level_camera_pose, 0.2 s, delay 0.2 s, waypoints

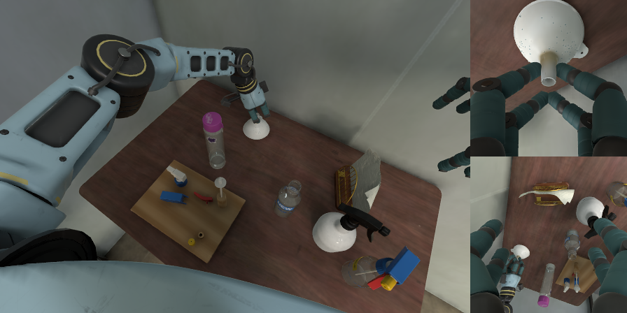R 340 273 210, 1 98 18, -24 18 -95, 95, tips 18 -56 131, 19 55 131, -19 55 131, -19 -55 131. L 86 548 503, 39 92 5, -16 1 99, 11, tips 18 14 130, 19 -14 130, -19 -6 130, -19 5 130. Base. Head 14 58. Camera 626, 0 85 53, 100 0 0
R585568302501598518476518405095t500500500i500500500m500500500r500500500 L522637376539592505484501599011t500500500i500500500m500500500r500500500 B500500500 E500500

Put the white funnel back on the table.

R586568302504599516476517404096m500501500 L521638376539592505485501599000t500491496i500516494m500513493r500487493
